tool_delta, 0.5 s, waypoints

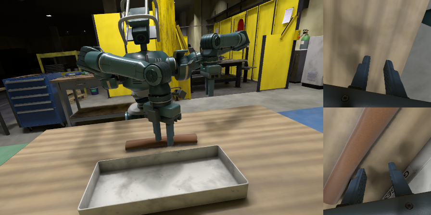R -14 266 449, 0 100 -1, 77 -1 -64, 39. L 196 189 686, 0 100 0, -8 0 100, 25. Base. Camera 1172, -3 33 94, 100 9 0

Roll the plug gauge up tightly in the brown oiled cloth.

R548452497500500500500 L500500500 B500500500
